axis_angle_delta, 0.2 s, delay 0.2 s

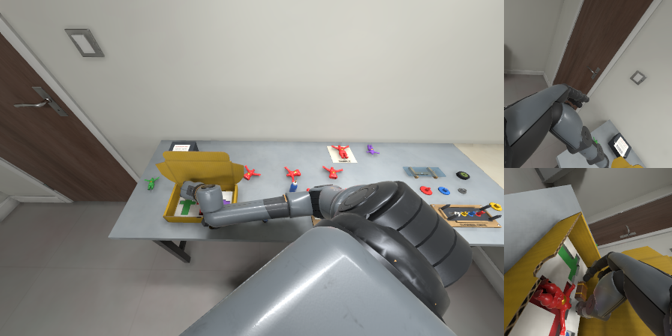R 555 -68 32, 44 -31 -84, 72 69 12, 25, tips 16 17 124, 26 74 125, 6 43 71, -13 40 64. L 519 312 428, 39 -80 -45, -85 -50 14, 96, tips 17 13 122, 29 -106 123, 6 -107 125, -18 -107 121. Base. Head -35 50. Camera 113 -44 645, 53 -37 -77, -57 -82 0

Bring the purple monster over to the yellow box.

right position: 0.0 0.0 0.4; gripper: 2.5; thumb: 0.0 0.0 0.0; index: -0.1 0.0 0.0; middle: 0.0 0.0 0.3; ring: 0.0 0.0 0.3
left position: 0.0 0.0 0.0
base: 0.0 0.0 0.0
